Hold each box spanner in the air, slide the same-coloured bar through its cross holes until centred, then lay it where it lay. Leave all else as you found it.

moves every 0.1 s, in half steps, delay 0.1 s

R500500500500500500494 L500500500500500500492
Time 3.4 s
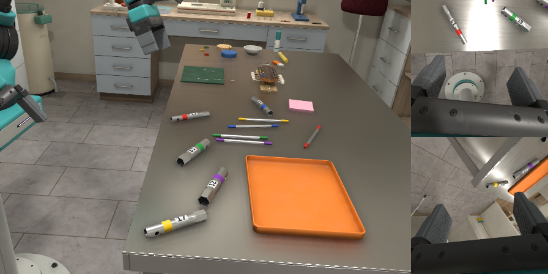C528 R423582393557582508547459578094 L468571505540589478481485403094

R504502500503504501500 L507504501501500502500
R513504499506510504490 L519510503502498504486
R529510497513524510500 L539522505503496507500
R544514497520538516500 L562530509505494513500
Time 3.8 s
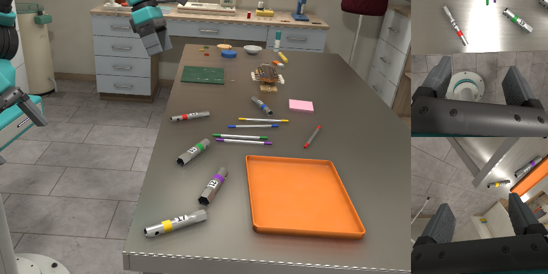C528 R425583393555583508553458574081 L470572505539590479482485403078

R556520498524548520494 L578538511507492517492
R564520497525556524500 L583542513507492517500
R569522495525562524493 L590546514508492518491
R570522497525566522500 L590544514508492518500
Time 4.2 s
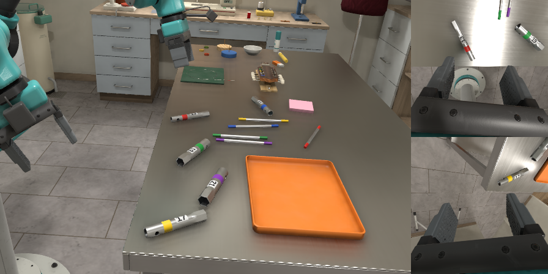C528 R440588392541591505585460534068 L490582508526596487490489401061

R569522495523568523494 L590544512508490518500
R568522497521568524500 L590544512510490518500
R568522497518566523500 L590544512509492516500
R568522497515568520500 L589544515507492517500
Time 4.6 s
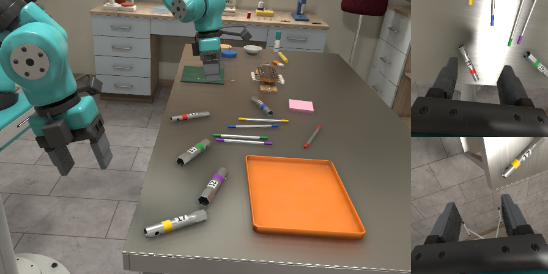C528 R455592391526597502595475481062 L510591511513599494498494400061

R568522497513568521500 L585542512507492517500
R564520497510564520500 L576536510506492515500
R564520497506564519500 L562530509505494513500
R563520495503566518500 L540520507505496507500
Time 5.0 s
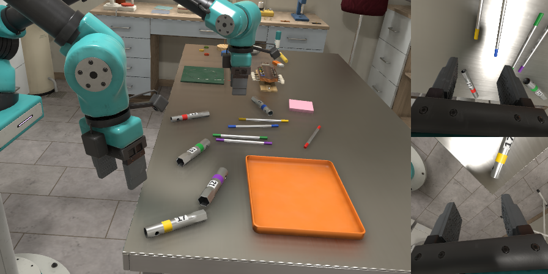C528 R468597390513599501579490440062 L525599513502600498504498400061

R558518498502560516500 L520510502503498501500
R545514499501546513500
R528508499501528508500 L503500501500500500500
R513504499502512504500
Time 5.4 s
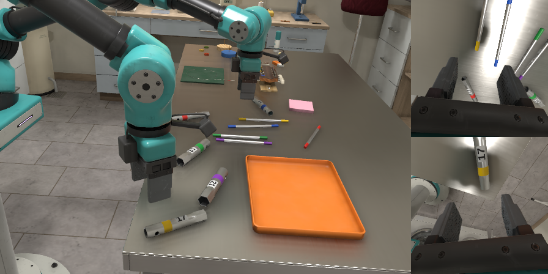C528 R479600390501600500550499413062 L529601514500600500505500400061

hold
hold
R507512501500500500490 L502510499500500500488
R515526505500500500481 L504522500500500500476
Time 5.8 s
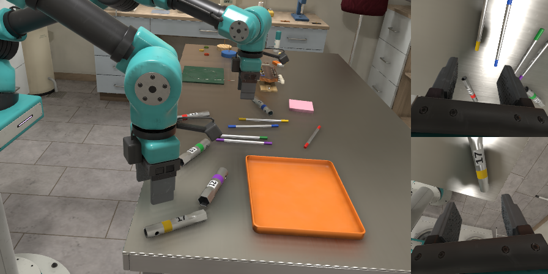C528 R480601390500600500547500412062 L529601514500600500505500400060

R525546507 L508538503
R532558508 L510544504500500500480
R534562509500498500500 L513552505
R530556509 L513554505
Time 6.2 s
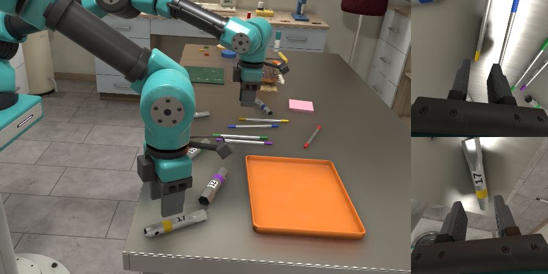C528 R486611391500600500547500412043 L531609515500600500505500400026

R523548508 L512550504
R516540506 L513544501
R509528505 L512534502
R508520503 L509522501
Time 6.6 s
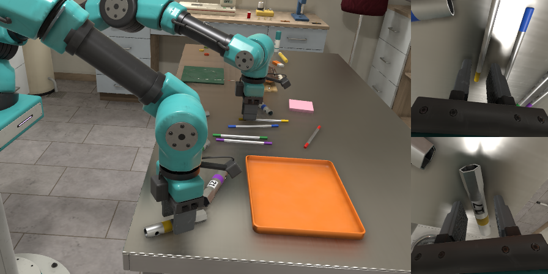C528 R490621393500600500548501412043 L534620515500600500505500400026

L504510500
R501504502
hold
R500500500
hold
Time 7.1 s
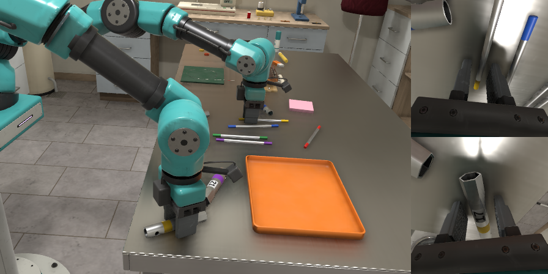C528 R491623393500600500548500412043 L535622516500600500505500400026

hold
R500500500500500500460 L500502500500500500474
R500500500500500500460
R500500500500500500460
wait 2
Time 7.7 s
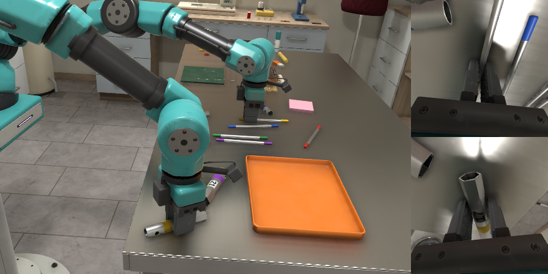C528 R491623393500600500548500412021 L535622516500600500505500400008

hold
hold
hold
R500490500 L499488498
R500480500 L499474498
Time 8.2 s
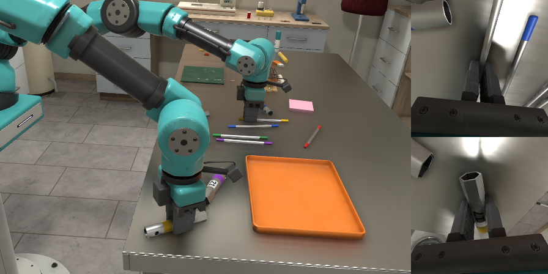C528 R491623393500600500548500412021 L535622516500600500505500400007

R500460500 L497454497502502499500
R499446503 L491442493506506500500
R501438513499504503500 L474444480513516499500
R502440525496508506500 L456456467522524500500
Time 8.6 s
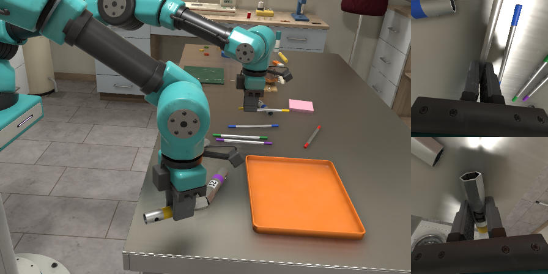C528 R491614394500600500548500412021 L533612514500600503501503400007

R503446542495512509500 L445466458529532497500
R504448555494516511500 L438474450533538495500
R505450563495518513500 L434476447534540492500
R505452563495518513500 L434476447533540491500
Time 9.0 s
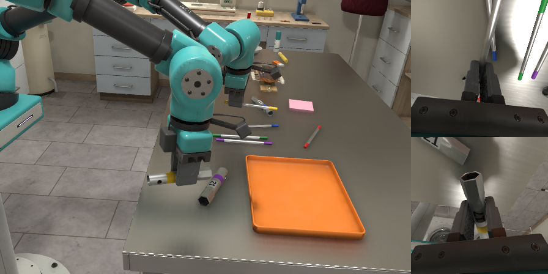C528 R492600406491600496537500407021 L519604503509596528473529408007

R505454563495518513500 L436474446532540489500
R503458559496516512500 L438474446531538485500
R501468545498512512500 L438476446528538484500
R501478528499508507500 L438476446527540482500
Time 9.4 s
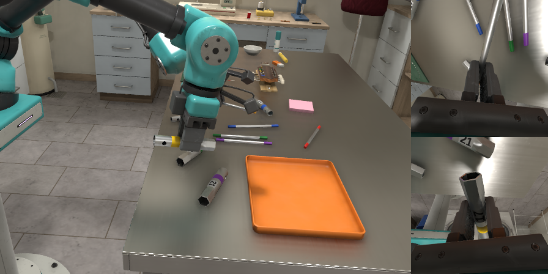C528 R493591418481598495526500403021 L505599491529585543453552429007

R502488514 L437474444526540478500
L439474443525538477500
L440474440522538475500
L440472439521540474500
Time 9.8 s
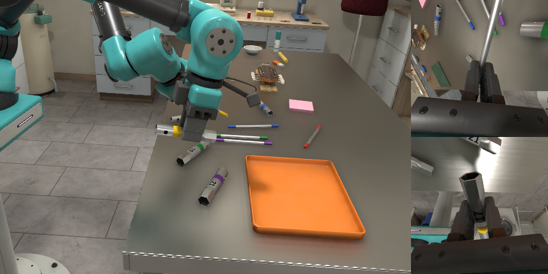C528 R493590420480598495524500403021 L493594480553571546447571453007

L440474440518540471500
L440474439515540470500
L444476439514536470500
L450478437511534474500
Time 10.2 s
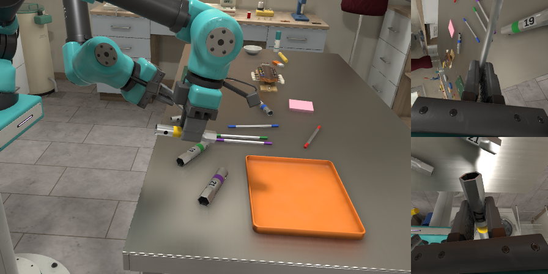C528 R493590420480598495524500403021 L478587464582548532456588482007

L468482440507524480500
L486488447504514488500
L501496461502506495500
L504498474501502497500
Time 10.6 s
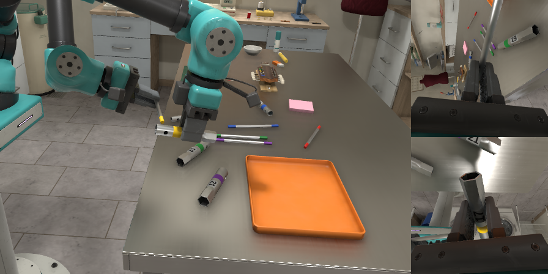C528 R493590420480598495524500403021 L473584454590538523463592490007

hold
L501500497
hold
hold
R496500506
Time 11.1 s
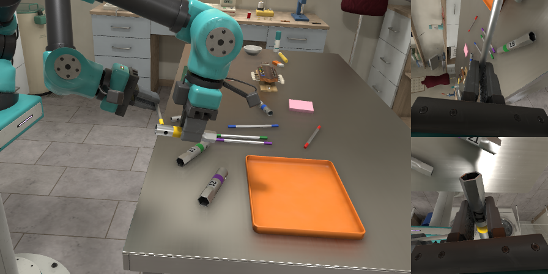C528 R493590420480598495524500403021 L474584451590537522464593491007

R492500512
R493500514
R498500512
R499498509
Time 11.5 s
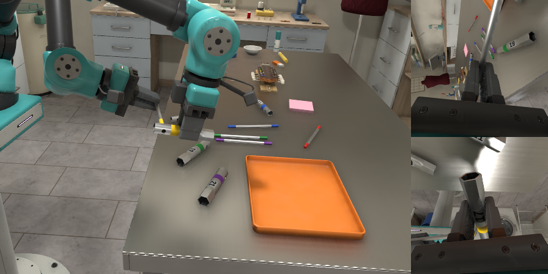C528 R492590422480598495524500403021 L474584451590537522464593491007

R499498507
R500500506
hold
R498498501
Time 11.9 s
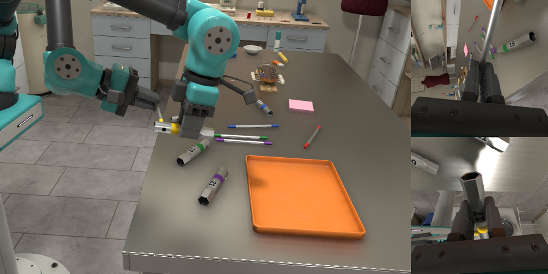C528 R492590423480598495524500403021 L474584451590537522464593491007

R496498500
R496502500
R499504503
R502498504
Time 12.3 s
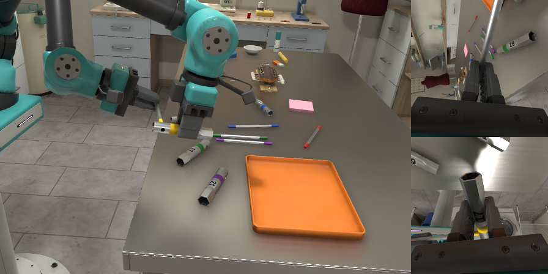C528 R491590423480598495524500403021 L474584451590538522464593491007

R503492503
R501496502
R497502503
hold
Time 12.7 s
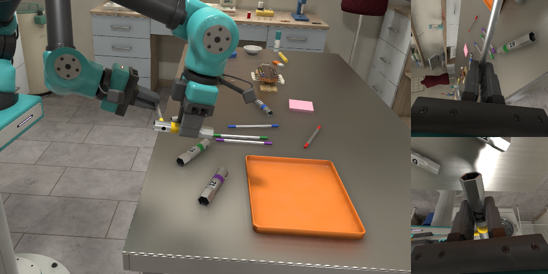C528 R491590424480598495524500403021 L474584451590537522464593491007

hold
hold
L500500496
L502500490
L505500481
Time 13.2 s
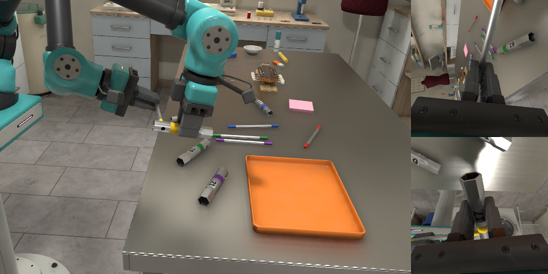C528 R491590424480598495524500403021 L474584451590537522464593491007

L507500471
L509502459
L512500452
L512500447
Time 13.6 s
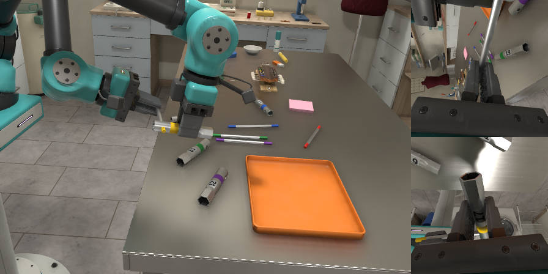C528 R491590424480598495524500403021 L476585443590537522464593491007

R501498502 L512500447
L510500457
L508500468
L504500483
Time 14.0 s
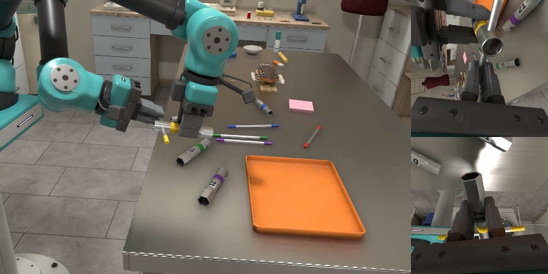C528 R491590424480598495524500403021 L478584433590537523464593491007

hold
hold
L500500500500502500511
hold
hold
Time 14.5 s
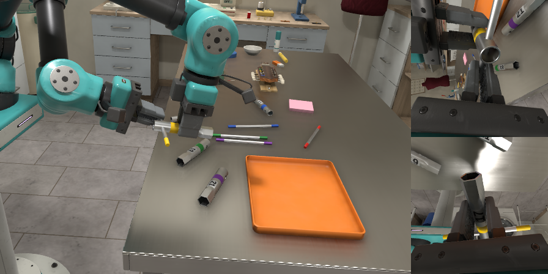C528 R491590424480598495524500403021 L479584432590537522464593491011

hold
L498500501
L492498506
L483494511500500500508
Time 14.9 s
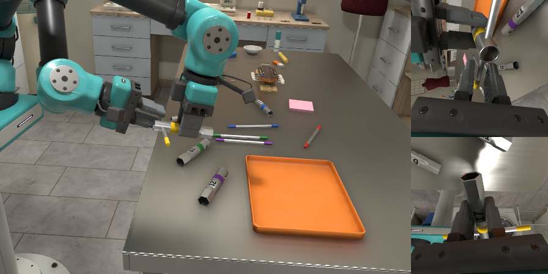C528 R491590424480598495524500403021 L478584432590537522464593491018

R499500498 L467490525500498500500
R499504492500498500500 L456488540496496500500
R499518472502494495500 L464492548485486500500
R501532452503488492500 L480502550471474499500
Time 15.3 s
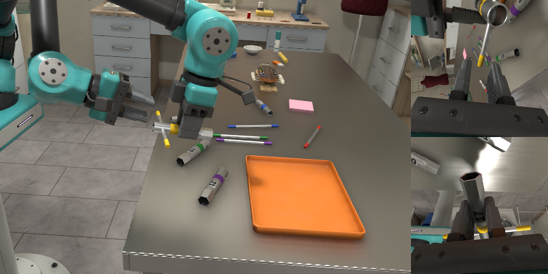C528 R491592422482598495526500403021 L470582440589538524464592485026

R500546433504484488500 L501512545457462496500
R501552424505482485500 L517520541448452496500
R499556416505480485500 L524522536446448495500
R499558416505480487500 L524524536445446493500
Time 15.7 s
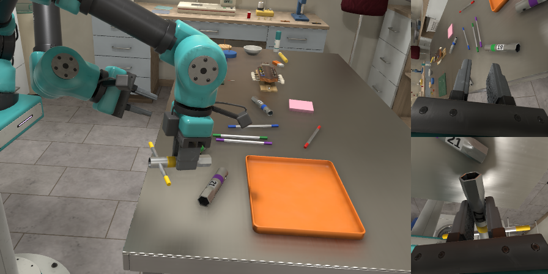C528 R491602408491600497537500407021 L472585448582546535476582448026

R500560428506484489500 L525522533446446490500
R499562446504488490500 L525520529448446489500
R500560470501492493500 L527518528450444489500
R500554489 L526518526452444490500
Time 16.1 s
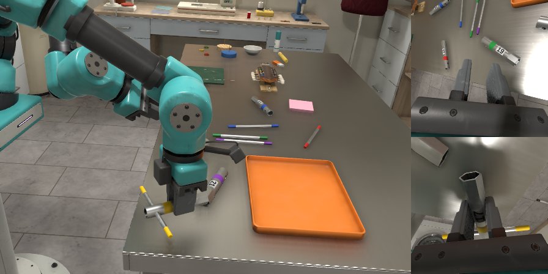C528 R491615394500600500547500412021 L477590455569557545511554416026

R499540498 L526520526453442487500
R500522500500500500500 L525518524455442486500
R500510500 L527516523457440485500
R500504500 L529516523457440485500
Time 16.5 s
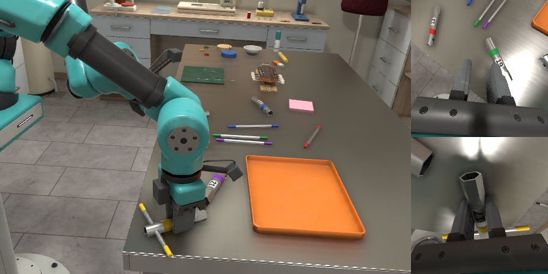C528 R491623393500600500548500412021 L483594461553568550553520417026

L528518521459440485500
L527518523460438487500
L526516521462438486500
L528516521463436485500
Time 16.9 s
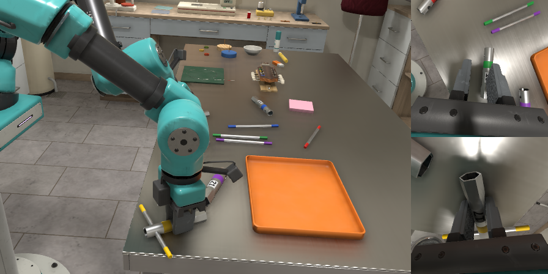C528 R491623393500600500548500412021 L490599467536580548588487455026

L529516518464434487500
L530516520467434488500
L529514518467434488500
L527512519469434489500
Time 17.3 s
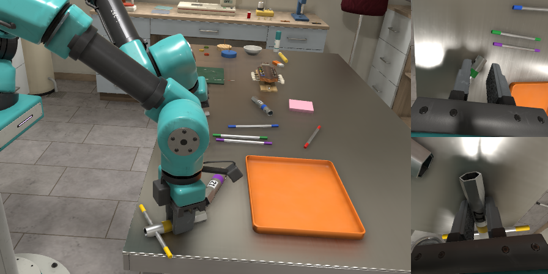C528 R491623393500600500548500412021 L497602471522589540596472509026

L529512518470432491500
L531514517470432491500
L529514518471432493500
L531516517472430495500
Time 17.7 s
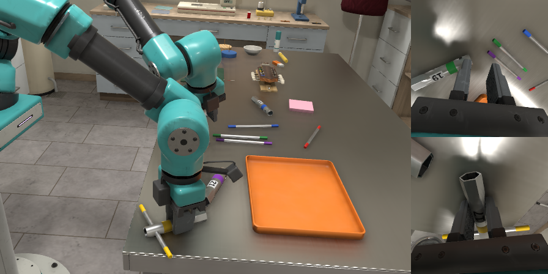C528 R491623393500600500548500412021 L502605474512595529579473556026

L531516517472430496500
L531516517475430497500
L531516517476430499500
L530516515476434499500
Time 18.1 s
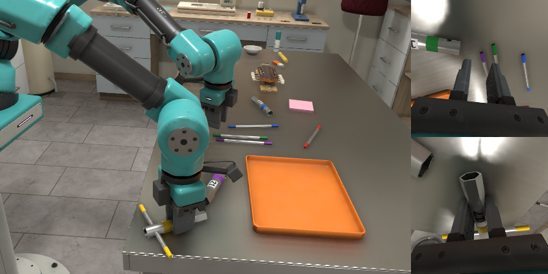C528 R491623393500600500548500412021 L510609478502599511531489595026

L524512511480448500500
L516508506487466501500
L509504505494482500500
hold
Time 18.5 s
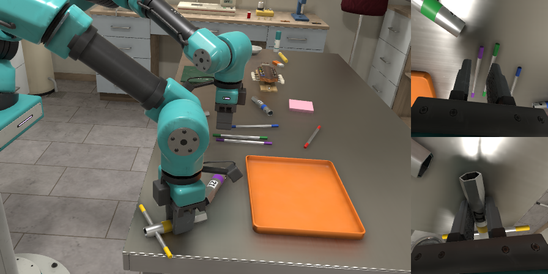C528 R491623393500600500548500412021 L514611481500600500502500600026

L500498500
hold
R500500500500500500510
hold
hold
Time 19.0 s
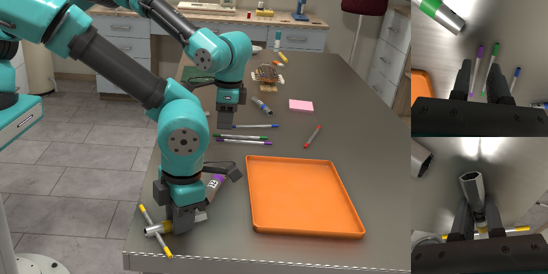C528 R491623393500600500548500412025 L514611481500600500502500600026

hold
R500498500
R500488500
R500476500
R500458500500502500500
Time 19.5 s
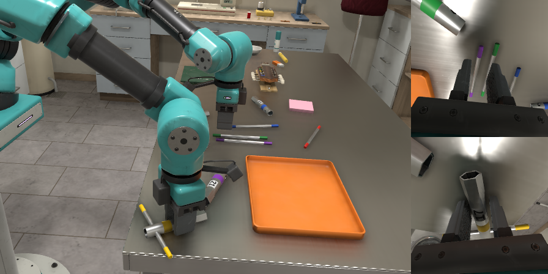C528 R491621393500600500548500412031 L514611481500600500502500600026

R501444502500508500504
R504448505500524500500
R506464508500540500506
R508482510500556500500
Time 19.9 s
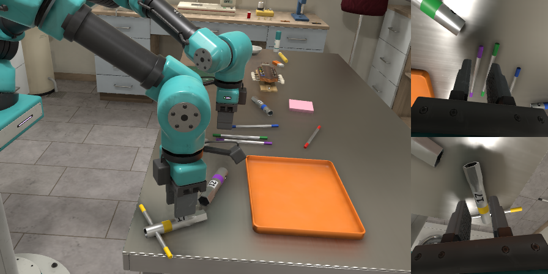C528 R491612394500600500540500408031 L514610480500600500502500600026

R511492511500566500509
R512500512500570500500
R511500515500570500506
R511500515500570500500
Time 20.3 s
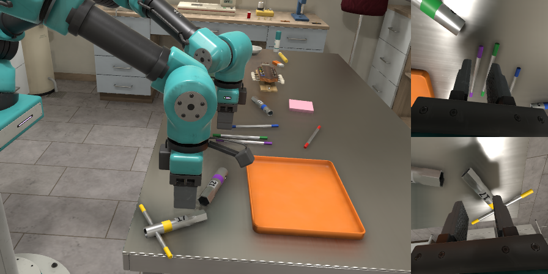C528 R493609396500600500494500400040 L514611481500600500502500600026

R512498512499570498500
R512498512499572498500
R510498513502572499504
R510498513502572499500
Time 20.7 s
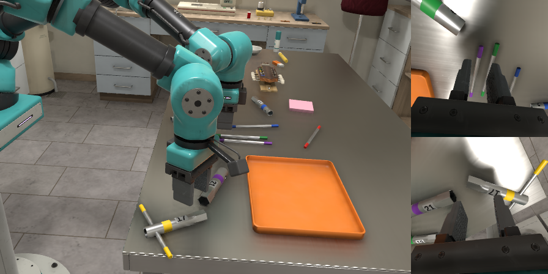C528 R496609399500600500443500418043 L514611480500600500502500600026

R512498512500570500500
R510500513500570500500
R510500513500572500500
R512498512499570498500
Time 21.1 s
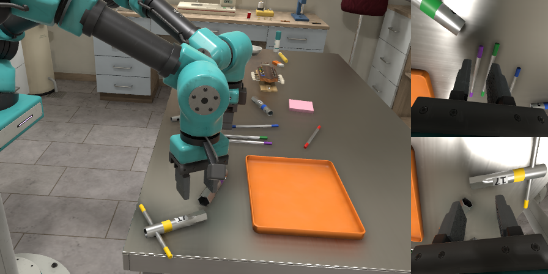C528 R498609402500600500409500459047 L514611481500600500502500600026

R512498512499570498500
R510498513500568500500
R509498511500566500500
R508498510500552500500
